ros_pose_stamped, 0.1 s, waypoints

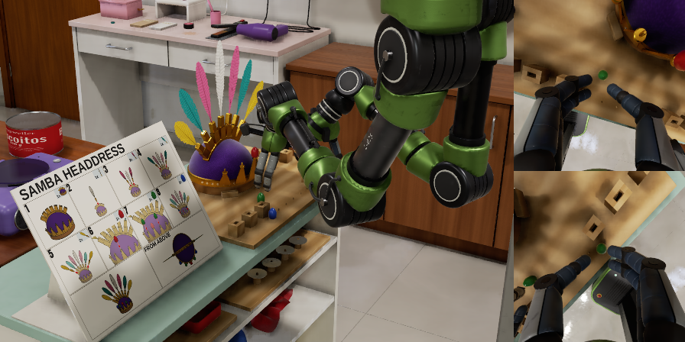R 447 -349 67, 13 -15 -98, -79 -62 0, 24, tips 0 -21 145, 12 20 146, -12 20 146. L 524 -213 73, 20 3 -98, 14 -99 0, 21, tips 0 20 145, 12 -18 147, -12 -19 147. Base. Camera -159 1366 816, 38 -84 -39, -91 -41 0
right_pose: {position: {x: 0.4474, y: -0.3493, z: 0.0670}, orientation: {x: 0.895, y: -0.435, z: 0.091, w: 0.041}}
right_gripper: {position: 0.0239}
right_thumb: {thumb_x: 0.0000, thumb_y: -0.0211, thumb_z: 0.1455}
right_index: {index_x: 0.0115, index_y: 0.0199, index_z: 0.1463}
right_middle: {middle_x: -0.0115, middle_y: 0.0200, middle_z: 0.1463}
left_pose: {position: {x: 0.5236, y: -0.2126, z: 0.0729}, orientation: {x: -0.992, y: -0.070, z: -0.102, w: 0.009}}
left_gripper: {position: 0.0213}
left_thumb: {thumb_x: 0.0000, thumb_y: 0.0197, thumb_z: 0.1453}
left_index: {index_x: 0.0115, index_y: -0.0185, index_z: 0.1468}
left_middle: {middle_x: -0.0115, middle_y: -0.0188, middle_z: 0.1466}
base: {forward: 0.0000, left: 0.0000, turn_left: 0.000}

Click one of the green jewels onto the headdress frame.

right_pose: {position: {x: 0.4465, y: -0.3505, z: 0.0649}, orientation: {x: 0.895, y: -0.435, z: 0.091, w: 0.042}}
right_gripper: {position: 0.0238}
right_thumb: {thumb_x: 0.0000, thumb_y: -0.0211, thumb_z: 0.1448}
right_index: {index_x: 0.0115, index_y: 0.0201, index_z: 0.1463}
right_middle: {middle_x: -0.0115, middle_y: 0.0192, middle_z: 0.1462}
left_pose: {position: {x: 0.5293, y: -0.2191, z: 0.0659}, orientation: {x: -0.992, y: -0.070, z: -0.103, w: 0.007}}
left_gripper: {position: 0.0212}
left_index: {index_x: 0.0115, index_y: -0.0186, index_z: 0.1468}
left_middle: {middle_x: -0.0115, middle_y: -0.0189, middle_z: 0.1466}
base: {forward: 0.0006, left: -0.0003, turn_left: -0.001}
